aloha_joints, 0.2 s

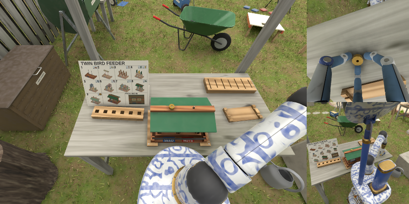R joints 58 55 -1 88 1 37 -105, 329 -447 817, 0 0 -100, 71 70 0, 35, tips 0 -26 146, 22 13 147, -23 13 147. Torso joints 578. Base. Head 0 54. Camera 13 151 1593, 59 0 -81, 0 -100 0
[1.016, 0.953, -0.019, 1.540, 0.025, 0.643, -1.825, 0.25, 0.000, -0.026, 0.146, 0.022, 0.013, 0.147, -0.023, 0.013, 0.147, 0.578, 0.000, 0.000, 0.000, 0.000, 0.943]

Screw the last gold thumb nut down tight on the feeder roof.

[1.016, 0.953, -0.019, 1.540, 0.025, 0.643, -1.825, 0.18, 0.000, -0.021, 0.146, 0.017, 0.010, 0.147, -0.019, 0.011, 0.147, 0.578, 0.000, 0.000, 0.000, 0.002, 0.943]
